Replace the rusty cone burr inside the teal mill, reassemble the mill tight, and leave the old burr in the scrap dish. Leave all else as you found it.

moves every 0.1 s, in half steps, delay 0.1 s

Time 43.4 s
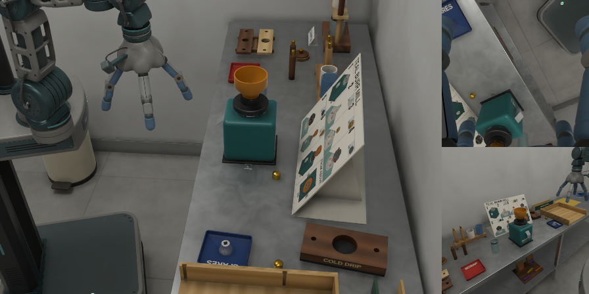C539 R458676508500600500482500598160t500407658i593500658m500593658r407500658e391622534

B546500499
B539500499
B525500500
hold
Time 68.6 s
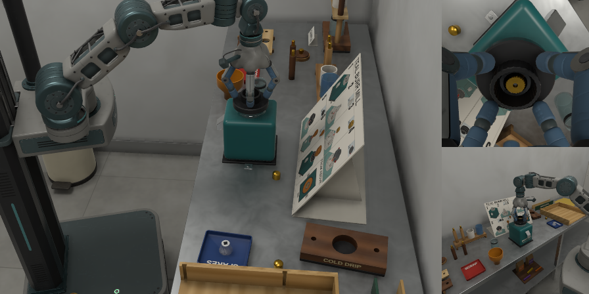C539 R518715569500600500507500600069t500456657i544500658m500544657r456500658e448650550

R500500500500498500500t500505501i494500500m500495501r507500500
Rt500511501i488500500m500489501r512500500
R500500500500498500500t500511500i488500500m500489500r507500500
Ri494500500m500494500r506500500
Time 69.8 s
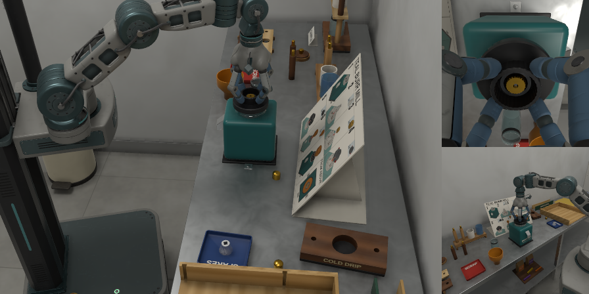C539 R518715569500600500429500571051t500465657i535500657m500535657r465500658e448650550

R498494501499390498500
R500494500499398498500
R500498500500434500500e501506502
hold
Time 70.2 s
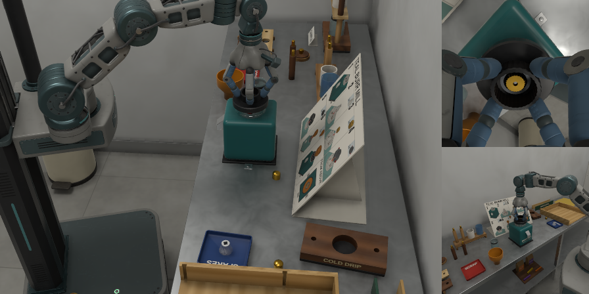C539 R518714569500600500400500502051t500466657i535500657m500535657r465500657e448649550

hold
hold
R500482500
R500462500
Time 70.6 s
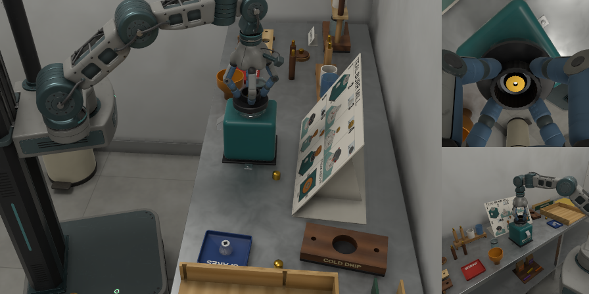C539 R518714569500600500400500498051t500466657i535500657m500535657r465500657e448650550

R500450500
R501446493500506500500
R502444466500524500500
R501448436500546500500
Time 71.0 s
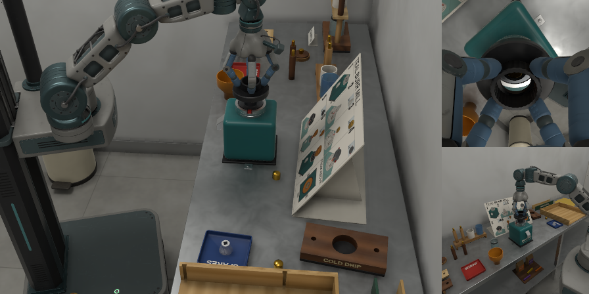C539 R518703567500600500400500502051t500466657i535500657m500535657r465500657e448647550

R501466416500568500500
R503488406500582500500
R502510404500588500500e490450465
R500528405498590501500e490458465
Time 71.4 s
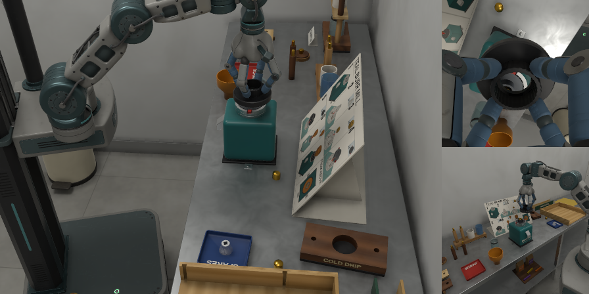C539 R519697549500600500415500552051t500466657i535500657m500535657r465500657e447643543

R500546414500590500500e494490468
R501558420500592500500
R501570431500592500500
R503578444500590500500
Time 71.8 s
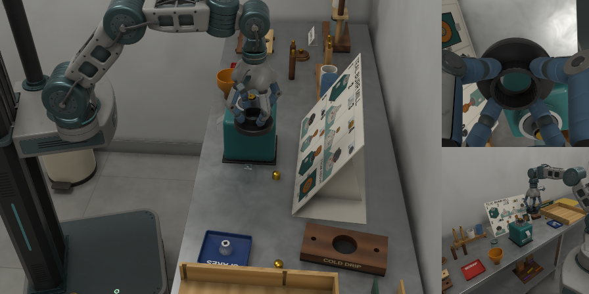C539 R519708531500600500466500594051t500466657i535500657m500535657r465500657e446639536

R501586453500590500500
R500590462500590500500e510530480
R500594471499592498500
R500596480499590498500
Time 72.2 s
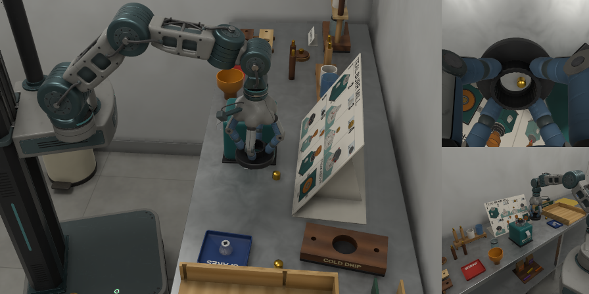C539 R519727521500600500533500595051t500466657i535500657m500535657r465500657e449644531

R500600487500586500500
R502600490500576500500
R499586494500550500500
R499564498500524500500
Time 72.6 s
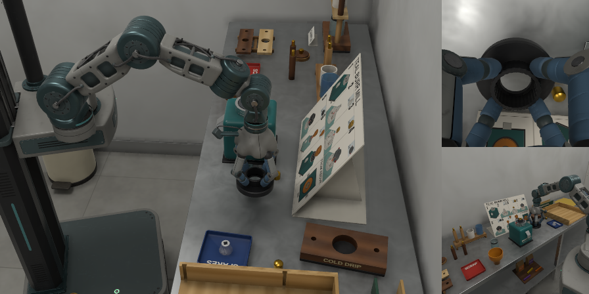C539 R519749518500600500580500560051t500466657i535500657m500535657r465500657e454651528

R500542500499508498500e510524498
R500524500499502498500e504516498
R498508501e502508499
Rt500524490i462500480
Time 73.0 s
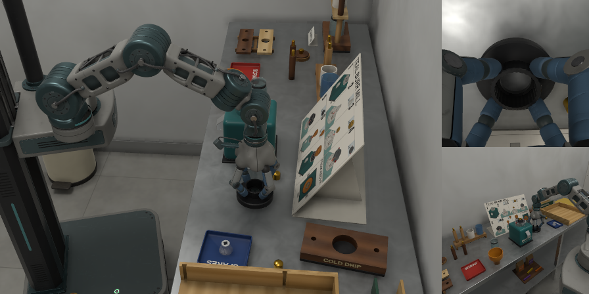C539 R519757518500600500584500555051t500466657i535500657m500535657r465500657e457656528

R500500500
R500500500
Rt500519493i470500486m500471487r530500486
Rt500506498i489500497m500490497r511500497
Rt500499500i501500500m500501500r499500500
Rt500497500i503500500m500503500r497500500
R500496500500498500500t500496500i505500500m500505500r495500500
R500478500t500493500i507500500m500507500r492500500
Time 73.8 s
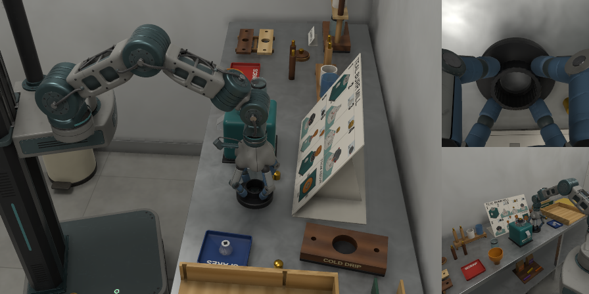C539 R519757518500600500584500555056t500463657i538500658m500538658r463500658e456656528

R500452500500504500500m500505500r494500500
R500420504500520500500i503500500
R500394509501536502500t500499500
R499380522501554502500
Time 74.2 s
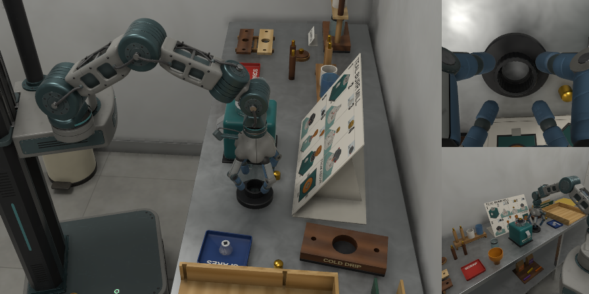C539 R519747518501600500587499550068t500456657i544500658m500544658r456500658e454651528

R499380536500570500500e474456521
R499386555499576503500r501500500e478462530
R498396572501578502500e485466534
R499416593501578502500
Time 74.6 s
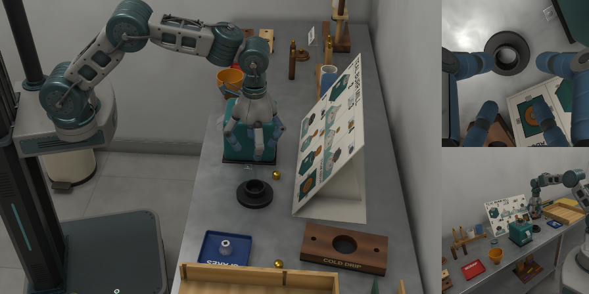C539 R519722526501600500600499505068t500456657i544500658m500544658r456500658e448641533

R497436607501578502500
R498460620500576500500
R498482624500574500500
R497504614501562502500
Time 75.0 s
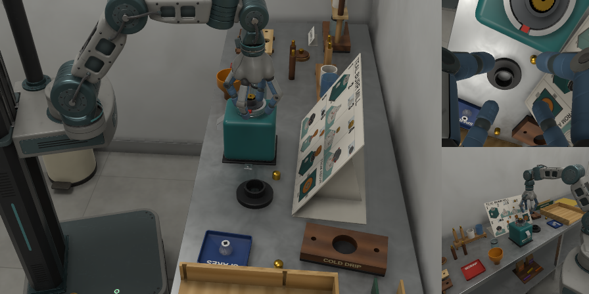C539 R518707548501600500586499450068t500456657i544500658m500544658r457500658e446635543

R497524594501546502500e510506535
R498538558500526500500e510514522
R498544525502510499500
R500540504
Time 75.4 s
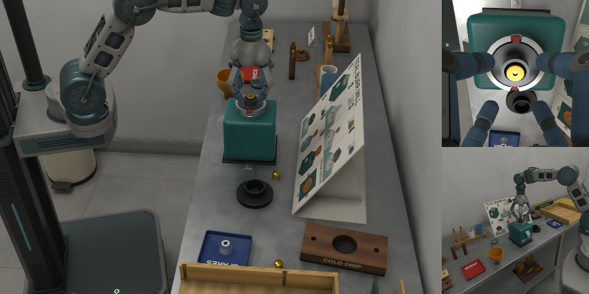C539 R518711568500600499564499423068t500456657i544500658m500544658r457500658e449636551

R500530500
R500516500500500500500
hold
hold
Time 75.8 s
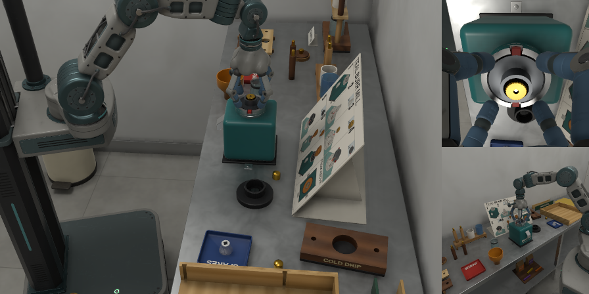C539 R518718569500600500563500422068t500456657i544500658m500544658r457500658e450637551

hold
Rt500512500i487500500m500488500r513500500
hold
Rt500512500i487500500m500487500r513500500
R503500501500498500500t500512500i486500500m500487500r513500500
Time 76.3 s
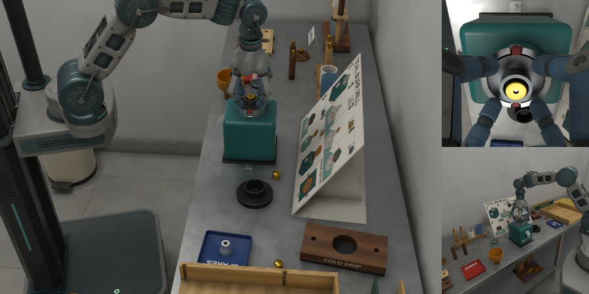C539 R518718568500600500563500422052t500465657i536500658m500536658r465500658e450637551

Rt500503499i495500498m500495498r505500498
Rt500510496i484500493m500485494r516500493
Rt500514493i477500488m500478489r524500487
R500496500t500514494r524500488
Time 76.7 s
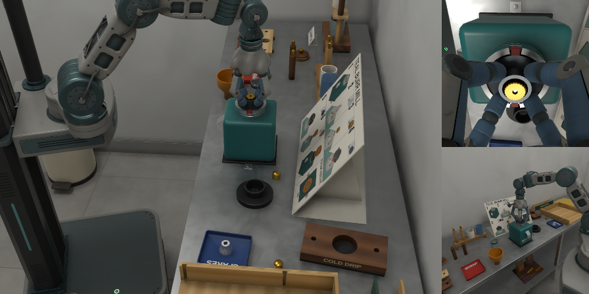C539 R518718569500600500563500423034t500473657i526500657m500526657r474500657e450637551

R500480500
R500462500r523500489
R500450500500498500500
R499444498t500515493i476500487m500477488r526500486
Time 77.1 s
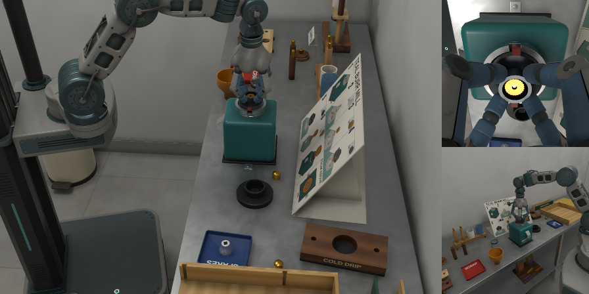C539 R518714569500600500563500423032t500474656i525500657m500525656r475500657e449636551

R495444489500502500500t500517492i473500485m500474486r529500484
R489448476500508500500t500519491i470500483m500471484r532500482
R477462447500522500500
R468480416500534500500
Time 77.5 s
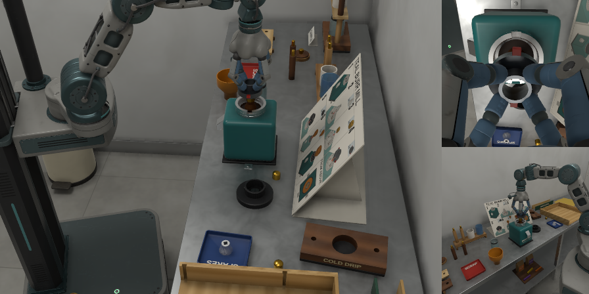C539 R517703566500600500562500422031t500475656i525500656m500525656r475500657e447634550

R458504396500544500500
R456522390500550500500
R455536393500554500500
R457546397500554500500e465504457
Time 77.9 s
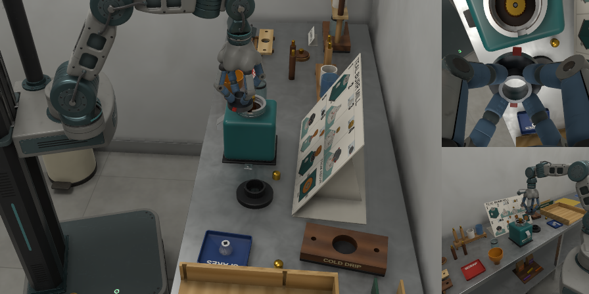C539 R509703546500600500535500406031t500475656i525500656m500525656r475500657e437630541

R460556399500554500500
R462564403500552500500
R463574411500552500500
R466582417498554501500
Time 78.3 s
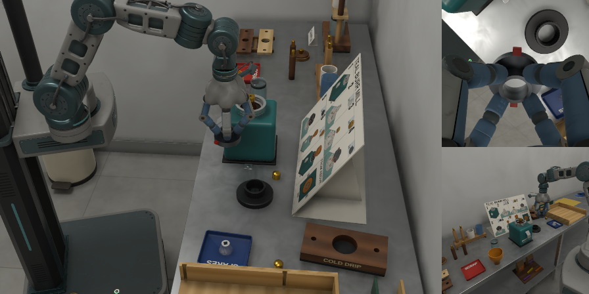C539 R500716524500600500496500400031t500475656i525500656m500525656r475500657e431631532

R470590426498554501500
R474596435500552500500
R479602450500548500500e522538468
R484604466499542498500e527542472
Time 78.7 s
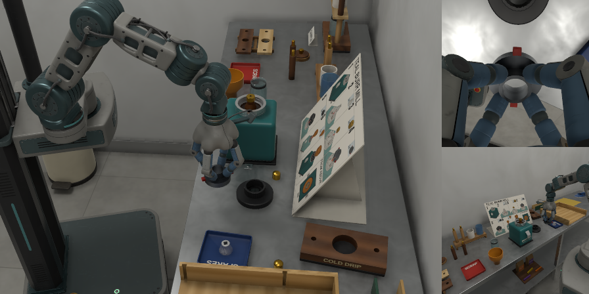C539 R493735508500600500457500410031t500475656i525500656m500525656r475500657e433636525

R492590482499526498500e528538480
R497568493499512498500e527530487
R502542499e517520494
R501522502
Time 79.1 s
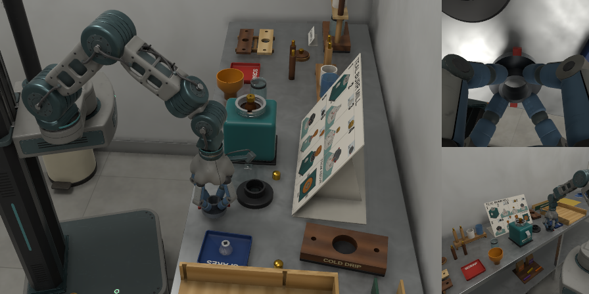C539 R491755502500600501438500421031t500475656i525500656m500525656r475500657e438644520

hold
R501502502
hold
hold
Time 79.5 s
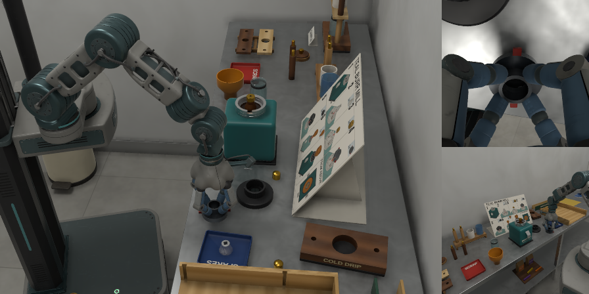C539 R491758503500600500438500421031t500475656i525500656m500525656r475500657e439645520

R500498500
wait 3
R500500500t500516492i474499486m499475487r527499485
R500502500t500507497i489500495m500489495r512499495
R498502501500498500500t500499500i501500500m500501500r499500500
R498500501t500497500i503500500m500503500r497500500
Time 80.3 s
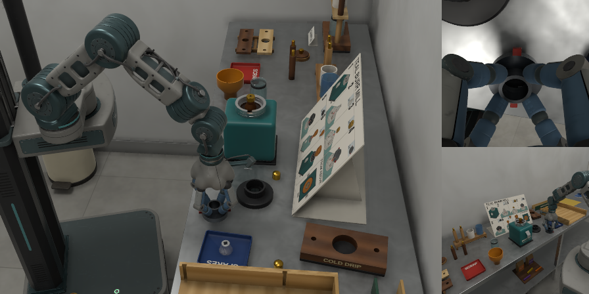C539 R491758503500600500439500421032t500474656i526500657m500525656r474500657e440645520

R498480501t500496500i504500500m500504500r496500500
R501454502500502500500t500494500i506500500m500506500r493500500
R505422511t500495501i506500500
R510400526501502502500m500504501
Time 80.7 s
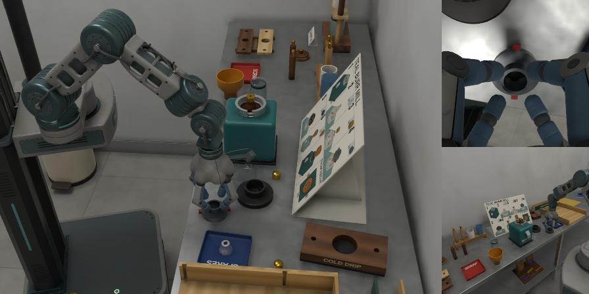C539 R491751503501600500438500421043t500469656i531500657m500531657r469500657e438643520

R517394547501502502500
R526398565500504500500
R532406580500504500500
R537416589501504502500e502486537
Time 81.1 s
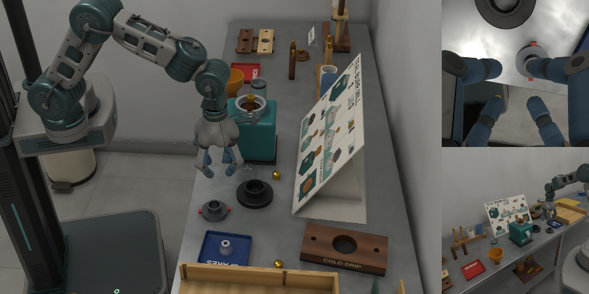C539 R496729514501600500437501423048t500467657i534500657m500534657r466500657e432634527

R540426596501504502500
R540434601501504502500
R542442606
R543450608500504500500
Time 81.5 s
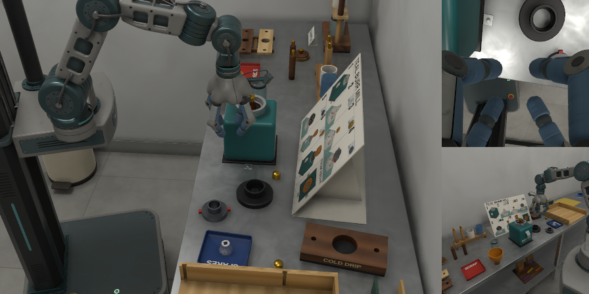C539 R504713535500600500435500424048t500467657i534500657m500534657r466500657e433631535

R545460611500504500500
R546470613500504500500
R543492603
R535514585e542520538
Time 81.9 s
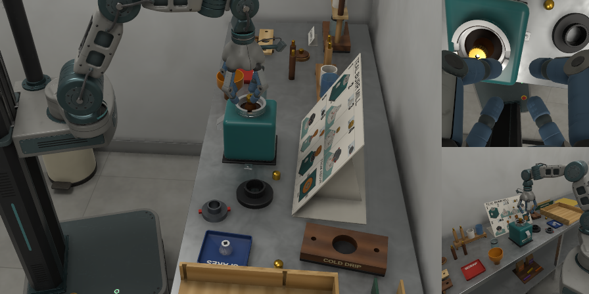C539 R514705558500600500432500426048t500467657i534500657m500534657r466500657e442631546

R521538554
R509550524
R503544507502502499500
R500532500
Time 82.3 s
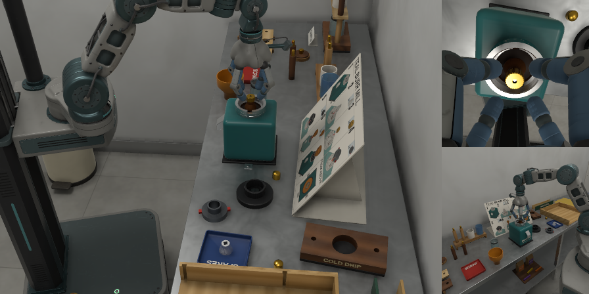C539 R518714569500600500432500426048t500467657i534500657m500534657r466500657e449634552

R497516499500500500500
hold
hold
R500500500
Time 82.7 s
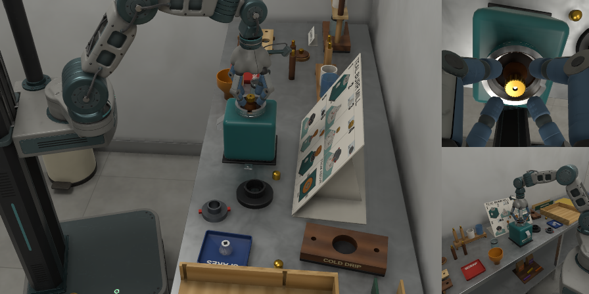C539 R518717569500600500432500427048t500467657i534500657m500534657r466500657e450635552

Rt500505500i495500500m500494500r505500500
Rt500511500i489500500m500488500r511500500
R502500499t500511500m500488500r511500500
R502500499500498500500t500511500i489500500m500488500r511500500
Rt500504500i490500500m500495500r510500500
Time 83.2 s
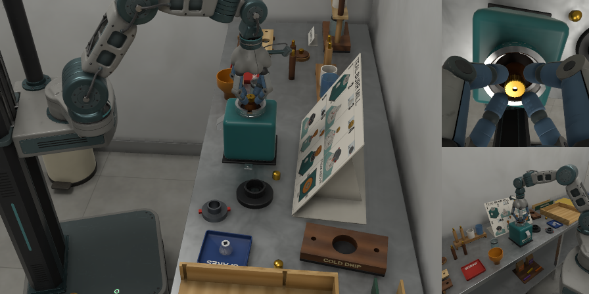C539 R518717568500600500432500427027t500477657i525500657m500523658r476500657e450635552

Rt500505500i496500500m500495500r504500500
Rt500499500i496500501m500500499r499500500
R500500500500498500500t500507496i491500495m500488494r511500494
R500500500500492500500t500514492i480500488m500477487r523500487
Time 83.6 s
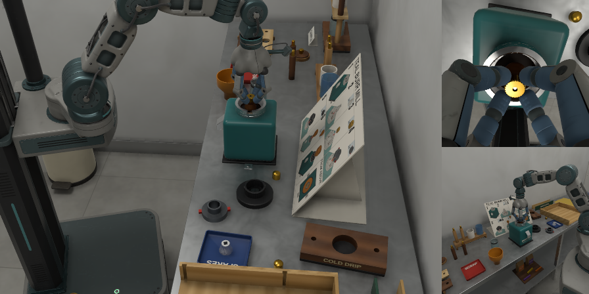C539 R518717568500600500433500426022t500479658i519500658m500520658r479500658e450635552

R500500500500456500500t500515492i480500487m500477487r523500487
R500498500500418500500m500477488r522500488
R500498500500400500500t500515492i478500487m500475486r525500486
R500498500500396500500t500517491i475500485m500473484r527500484e499504498
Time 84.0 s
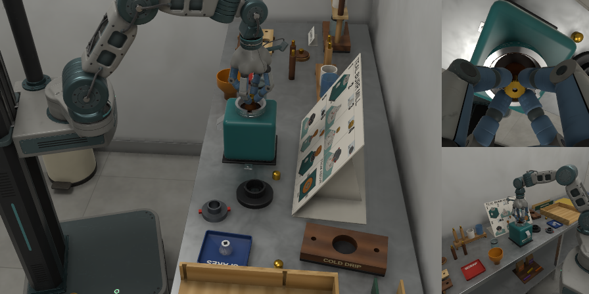C539 R518717568500600500468500405018t500481656i518500656m500518657r481500657e450635552

R500498500500394500500t500518490i474500484m500472482r528500483
R500498500502394499500
R500498500502396499500m500472483
R500498500500396500500e499508498
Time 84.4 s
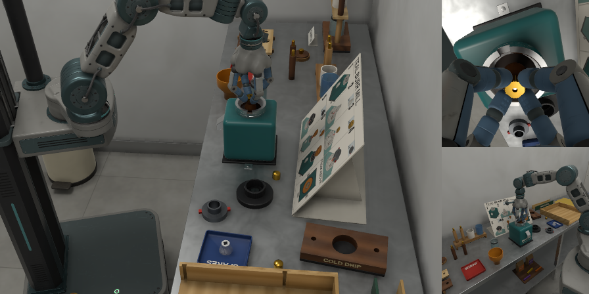C539 R518717569500600500544500410017t500482656i518500656m500518657r481500657e450636552

R500498500500396500500
R500498500500396500500
R502498499500396500500
R502498499500394500500
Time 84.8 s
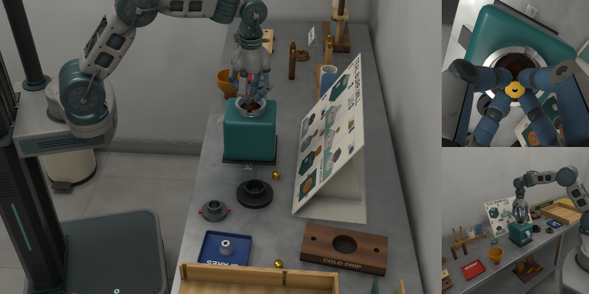C539 R518717569500600500594500466017t500482656i518500656m500518657r481500657e450637551

R502498499500394500500
R502498499500396500500e499504498
R502498499500396500500
R502498499500396500500
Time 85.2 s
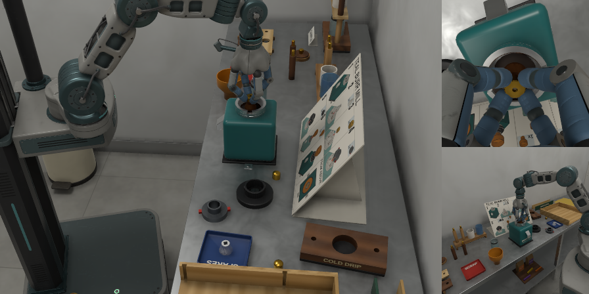C539 R518717569500600500591500542017t500482656i518500656m500518657r481500656e450637551

R502498499500396500500
R502496499500396500500e499506498
R502496499500394500500
R502496499500394500500
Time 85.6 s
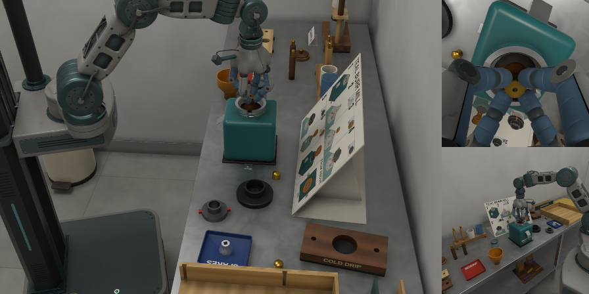C539 R518717569500600500535500594017t500482656i518500656m500518657r482500656e450638551

R502496499500396500500
R502494499499396498500
R502494499499396498500e496504500
R502494499500396500500
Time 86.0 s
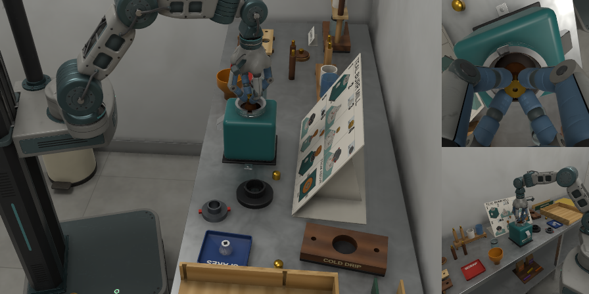C539 R518717569500600500459500591017t500482656i518500656m500518657r482500656e450638551

R502494499500396500500
R503494501500394500500
R503494501501394497500
R502494499501402497500e497502497
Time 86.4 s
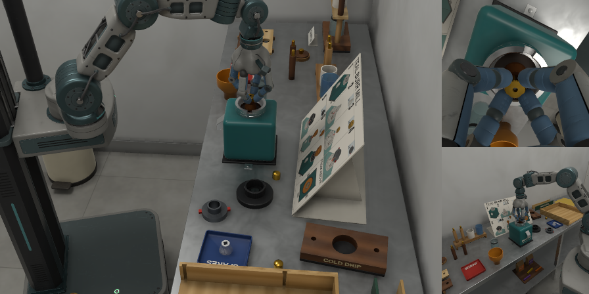C539 R518717568499600500407499536017t500482656i518500656m500518657r482500656e450638551

R500494500499440498500
R500494500500478500500t500517491i473500483
hold
hold
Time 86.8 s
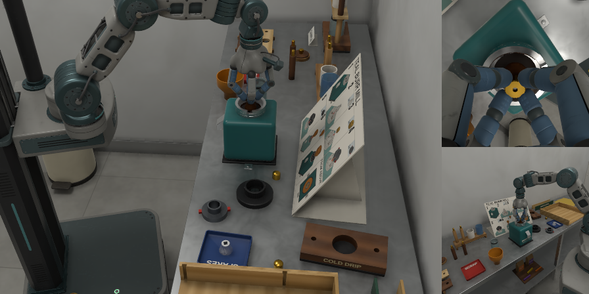C539 R518717568499600500400499500017t500482656i518500656m500518657r481500657e449639551

R501496502t500513494i479500488m500478488r521500488
R501498502t500504498i493500496m500492496r508500496
Rt500499500i501500500m500501500r499500500
R500498500500508500500t500497500i503500500m500503500r497500500
R500500500500548500500t500495500i504500500m500504500r495500500
R500500500500588500500t500491500i509500500m500509499r492500500
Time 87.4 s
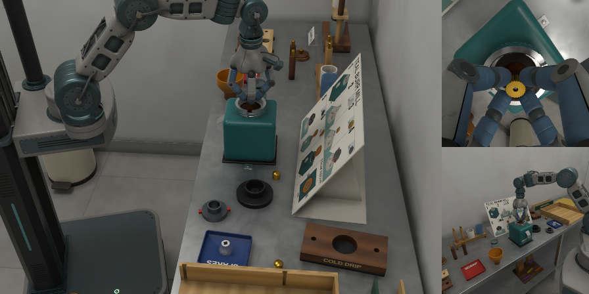C539 R518716568500600500400500502022t500480656i520500657m500521658r479500657e449639551

R500500500500608500500t500493501m500510500e500502500
R500502500498610501500m500506500
R500502500500610500500i502500501m500501501
R500500500500612500500m500499500
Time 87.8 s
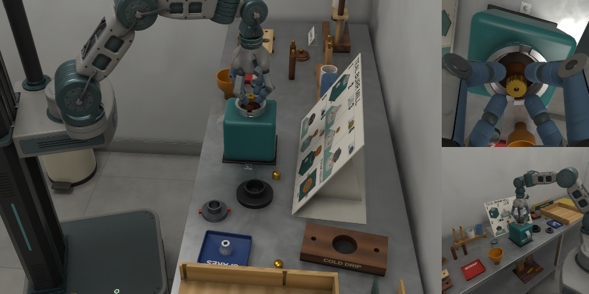C539 R518716568500600500427500568039t500472657i528500657m500530657r472500657e449638551

R497500499500612500500e500500500
R498500501500612500500
R500500500500612500500
R500500500501610502500
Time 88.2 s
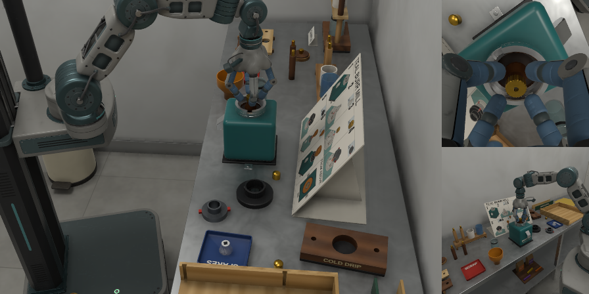C539 R518716568501600500501500600038t500471657i529500658m500529657r471500657e449638551

R500500500501610502500
R500498500500612500500e500500500
R500498500500612500500
R500500500500610500500
